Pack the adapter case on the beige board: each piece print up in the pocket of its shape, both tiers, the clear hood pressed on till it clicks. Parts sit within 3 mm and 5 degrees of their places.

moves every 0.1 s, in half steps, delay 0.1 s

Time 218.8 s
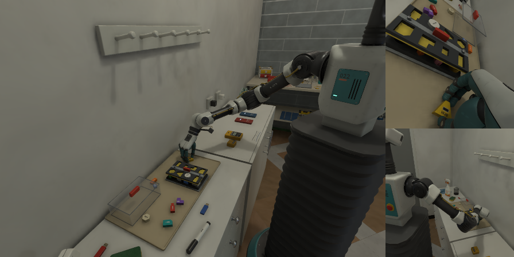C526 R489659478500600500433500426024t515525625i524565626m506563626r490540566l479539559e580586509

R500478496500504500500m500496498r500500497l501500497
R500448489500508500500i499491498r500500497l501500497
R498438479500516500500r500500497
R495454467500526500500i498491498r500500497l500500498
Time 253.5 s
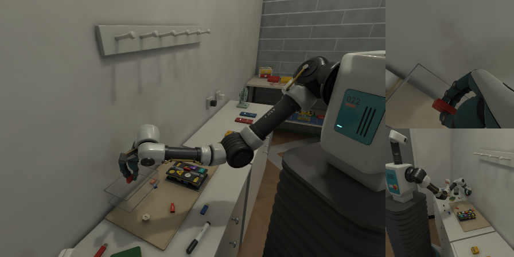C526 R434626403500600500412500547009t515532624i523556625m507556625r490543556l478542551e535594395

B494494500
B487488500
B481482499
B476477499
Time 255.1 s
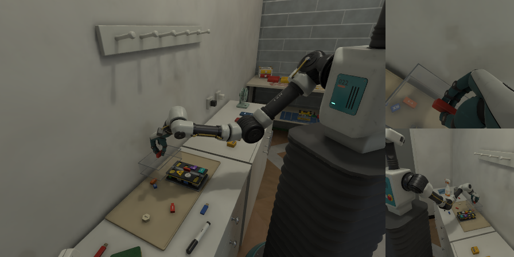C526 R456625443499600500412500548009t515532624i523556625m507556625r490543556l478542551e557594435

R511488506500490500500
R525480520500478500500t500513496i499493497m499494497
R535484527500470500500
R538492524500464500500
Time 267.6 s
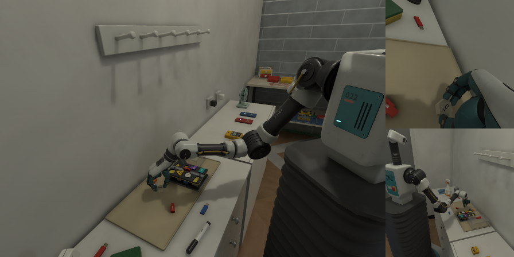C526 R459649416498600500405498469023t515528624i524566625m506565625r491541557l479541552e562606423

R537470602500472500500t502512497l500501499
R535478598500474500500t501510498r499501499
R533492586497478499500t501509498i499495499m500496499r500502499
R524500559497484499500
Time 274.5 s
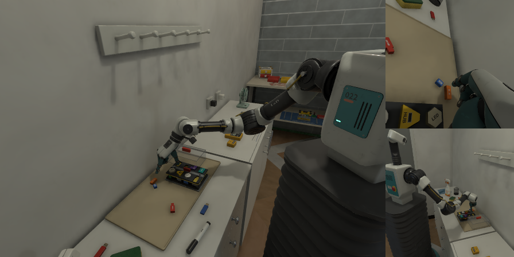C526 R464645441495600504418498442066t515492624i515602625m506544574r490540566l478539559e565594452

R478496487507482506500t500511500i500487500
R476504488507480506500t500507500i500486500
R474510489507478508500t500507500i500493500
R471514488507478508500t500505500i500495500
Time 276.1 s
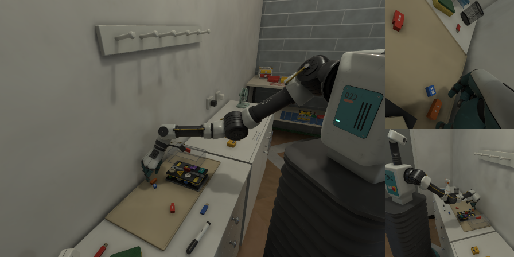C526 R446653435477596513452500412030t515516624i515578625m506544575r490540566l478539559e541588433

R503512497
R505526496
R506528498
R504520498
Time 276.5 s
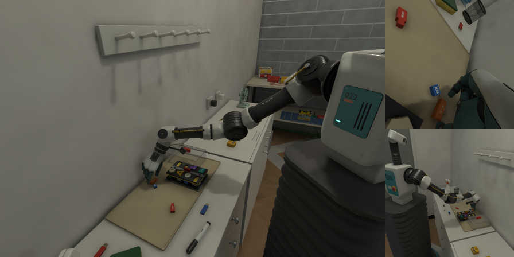C526 R446657435477597513452500412030t515516624i515578625m506544575r490540566l478539559e540588432

R504508498
R504500498
hold
hold
hold
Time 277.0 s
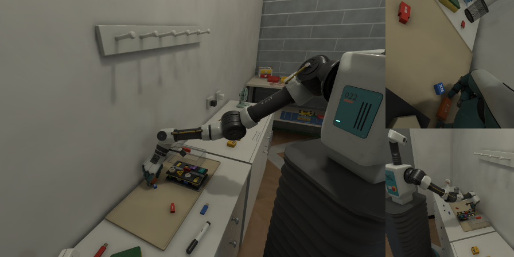C526 R446659435477596513452500412030t515516624i515578625m506544575r490540566l478539559e539586430

hold
hold
R505494496
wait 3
Rt500505500i500495500
hold
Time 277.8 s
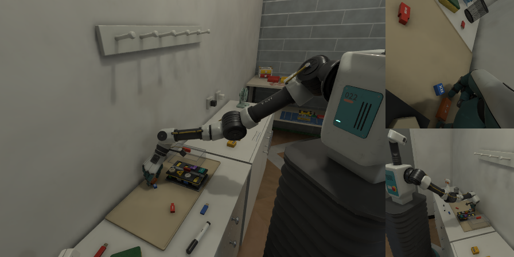C526 R446659435477596513452500412030t515516624i515578625m506544575r490540566l478539559e539587430

Rt500505500
Rt500504500i500496500
Rt500504500i500496500
Rt500504500i500496500
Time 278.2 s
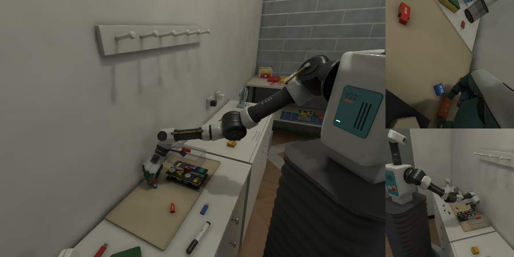C526 R446659435477596513452500412022t515521625i515573625m506544575r490540566l478539559e539587430

Ri500498500m500500499
Rt501508498i501493498m500500497r500500498l501500499
Rt501513497i502487497r500500497l501500497
Rt501513497i502487497m500500497r500500497
R509484494t501514497i501486497m500500497r500500497l500500497
R518464486m500500497r500500497
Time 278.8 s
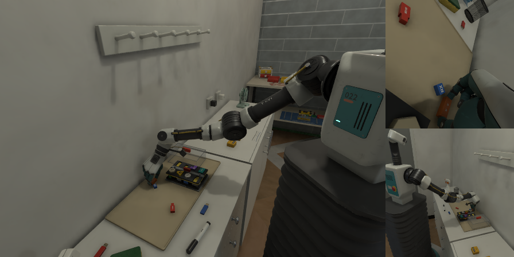C526 R446659435477597513452500412019t515523624i516571625m506544571r490540563l479540557e539587430

R534458473m500500497r500500497l500501498
R555472454498498501500m500500497r500500497l501501498
R568490440
R572500434m500500497r500501498l500501498
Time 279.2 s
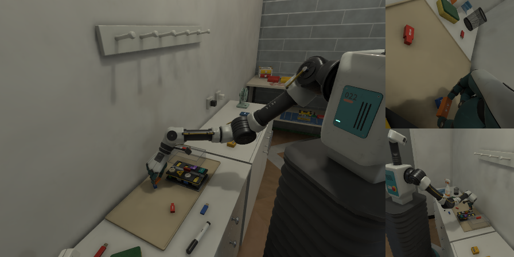C526 R454653428477596512453500412019t515523624i515571625m506544567r490540559l479540554e551595435

R568506438
R556514447m500500497r500501498l500501498
R541516462498500501500
R520510481
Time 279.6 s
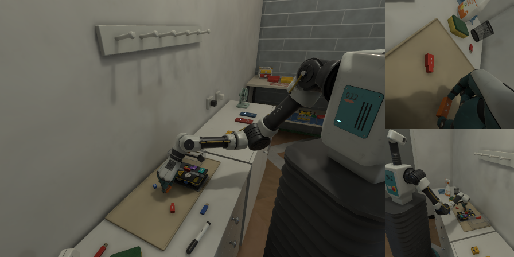C526 R467655416476596512453499412019t515523624i515571625m506544564r491541557l479542552e565603436

Rm500501499r499502499
hold
hold
hold
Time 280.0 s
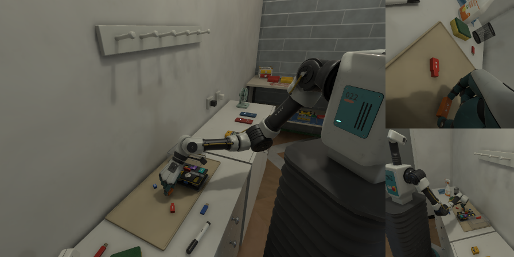C526 R468657415476596511453498412020t515523624i515571625m506545563r490543556l479542551e568605435

hold
hold
R499498498
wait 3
R504498498504496505500
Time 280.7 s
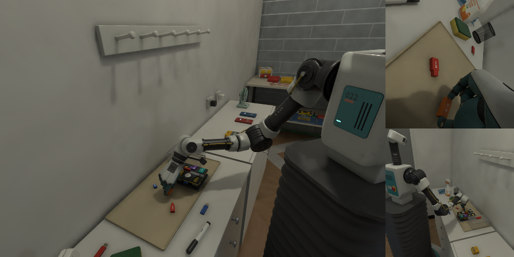C526 R468657415476596511453498412020t515523624i515571625m506545563r490543556l479542551e568605435

R506502500506494510500
R506504500506496509500
R504504500
R502504499
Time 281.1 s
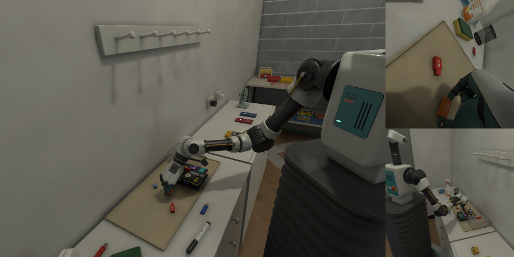C526 R468658415471595513455499410020t515523624i515571625m506545563r490543556l479542551e570606435

R501506497
R501504497
Rt500514497
hold
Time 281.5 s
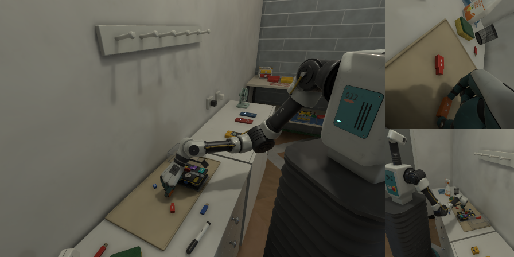C526 R468659415471595513455499410020t515523624i515571625m506545563r490543556l479542551e570606434

hold
Rt500507499i501493499
Rt501500500i500499500
Rt501498500i500502500
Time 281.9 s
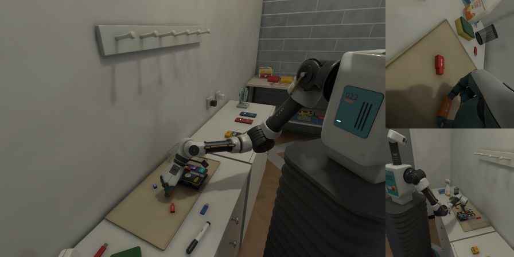C526 R468659415471595513455499410020t514523624i515571625m506545563r490543556l479542551e570606434

Rt501496500i500504500
Rt500489500i500510500m500499503r500499502l500499501
Rt500489500i500510500m500499507r500497503l500499503
Ri500506500m500498507r500498506l500499503
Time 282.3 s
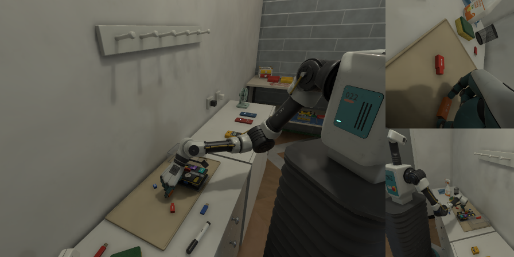C526 R468659415471595513455499410028t515518625i515577625m506544563r490542556l478542551e570606434

Rt500497500m500500506r500499504l501498506
Rm500500505r500500503
Rr500500502l500500503
Rr500500502l500500502
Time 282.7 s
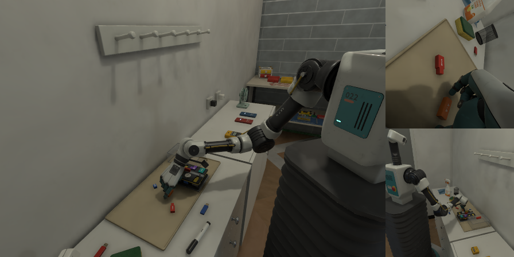C526 R468659415471595513455499410038t515510625i514583625m506543572r490540562l479539557e570606434

Rr500500502
R501488497500504500500r500500502
R501472497497514499500r500500502
R499462498497522497500
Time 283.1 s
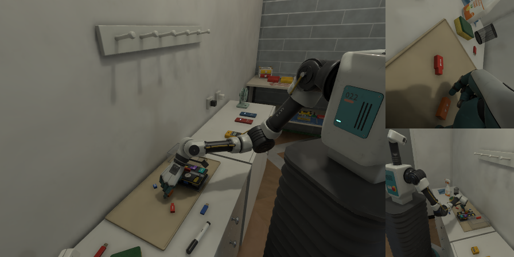C526 R468658415472595514453499412038t515510625i514583625m506543574r490540565l478539559e570606434

R499464498498528494500
R499470498498532494500
R498472496496534495500
R501478497497526497500
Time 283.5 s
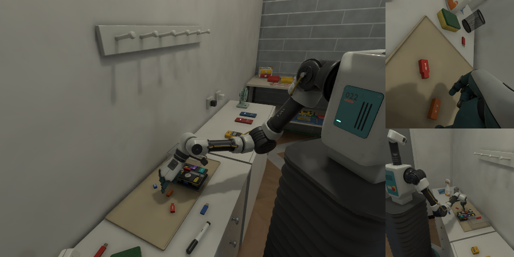C526 R468651415478596517436499423038t515510625i514583625m506543574r490540566l479539559e571607434

hold
hold
hold
Ri501502500m500500501
Rt500495500i502507501m499501512
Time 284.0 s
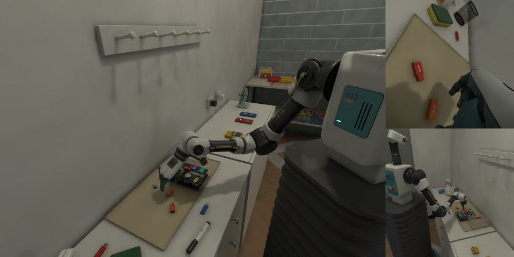C526 R468650415481597517430499429038t515510625i515583625m506543574r490540566l479539559e572607432

Rt500487500i505514501m498514534
Rt500481499i506516500m499544547
Rt500483498i507515498m501557536
Rm502543514
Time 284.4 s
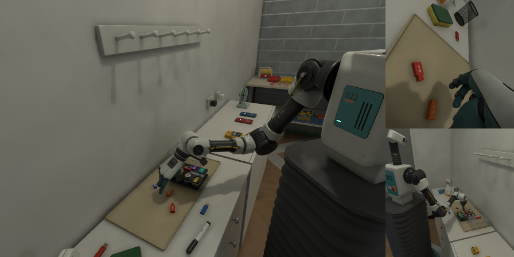C526 R468650415481597517430499429076t515494624i520600626m504570619r490540566l479539559e572607432

Rm502524501
hold
Rm500505500
hold
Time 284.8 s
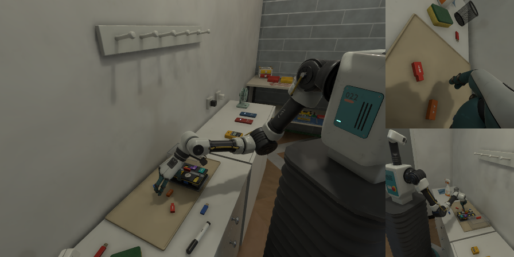C526 R468650415481597517430499429096t515488623i524606624m507606625r490540566l479539559e572607432

R499494498499508498500t500517501i500485501m500488500
R499490498497518499500
R499488498496528500500t500514501i500488500m500488500
R502490499493534499500t500513500i500489500m500488500
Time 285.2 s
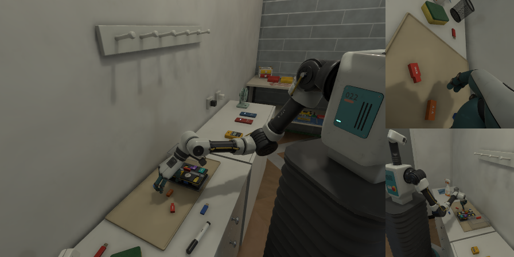C526 R468649415483597517424498435075t515503624i524592625m507595625r490540566l479539559e572608431

R500494500493536499500t500514500i500488500m500488500
R499500498491538499500t500513500i500488500m500488500
R499502498491540499500t500511500i500488500m500488500
R500504500493540499500t500509500i500488500m500488500
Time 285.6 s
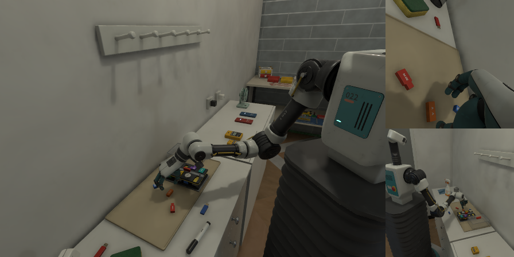C526 R468648415488598515410495458046t515518624i524578625m506580625r490540566l479539559e574609427

R500502500493540499500t500507500i500495500m500489500
R499502498493540499500t500502500i500496500m500495500
R499504498493542499500m500499500
R499504498491542499500t501505499i500495499m500498499r500500499l500500499
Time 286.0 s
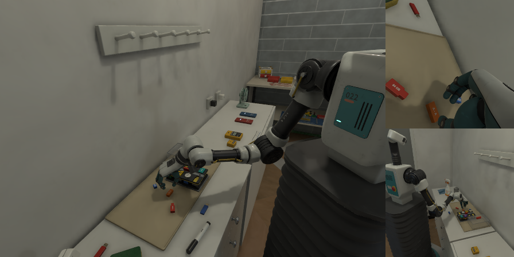C526 R468650416493599512401495486029t515525624i524569626m506569625r490540566l479539559e574611422

R500502500491540499500t500503499i500498499r500501500l501500500
R500502500492540497500t501508498i499497499m500495499r500501499l501500499
R500502500492540497500t500498501i500502501m500500501r500500501l500500501
R500502500491540499500i500502501m500501501
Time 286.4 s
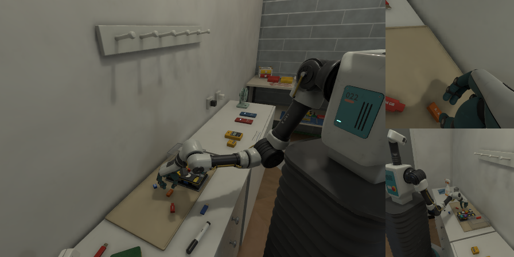C526 R468651415498600507401497516020t516531623i523565625m506565624r490541565l479539559e573612416

R500502500491540499500
R502504499493542499500
R502502499496532500500
R501498497497516499500
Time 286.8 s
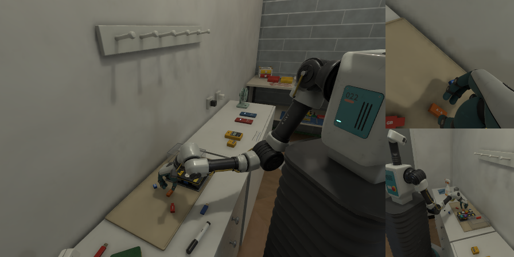C526 R468652416500600501410499544026t515526625i524567626m506567625r490540566l478539560e570611411

hold
hold
R502498499
R502500499
R502514499500498500500
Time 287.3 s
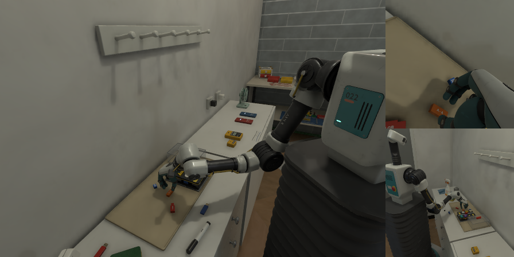C526 R468652415500600500412500548026t515526625i524567626m506567625r490540566l478539560e569611410

R504526500500496500500
R504528500
R502522499501498502500
R501510497
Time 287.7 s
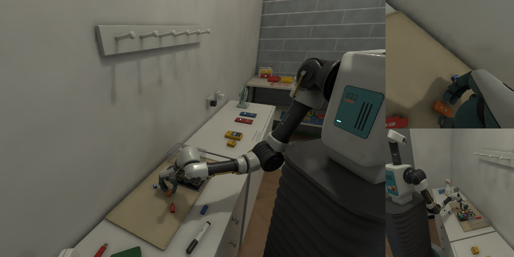C526 R468657416500600500411500546026t515526625i524567626m506567625r490540566l478539560e570611411

hold
hold
Rt500507500i500495500m500495500
hold
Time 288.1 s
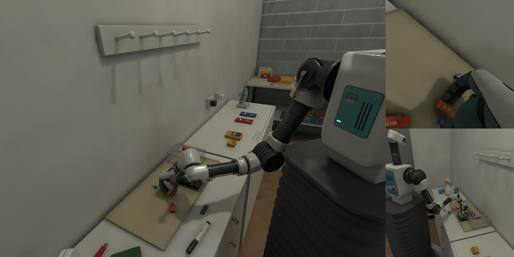C526 R468659416500600500411500546025t515527625i524567626m506567625r490540566l478539560e571611410

Rt500506500i500494500m500495500
Rt500506500i500494500m500495500
Rt500501500i500494500m500495500
Rt500504499i500498499m500498499
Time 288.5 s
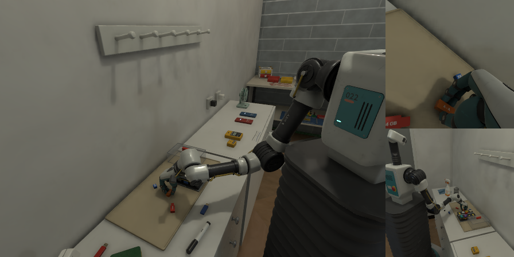C526 R468659416500600500411499546013t515533625i524561626m507561626r490540566l478539560e571611410

Rt501510497i499496498m499497498r500500498l501500498
Rt501517494i499495497m499495497r500500497
R502492499i499493497r500500497l501500497
R500460500t502516495i499492498m500493497r500500497
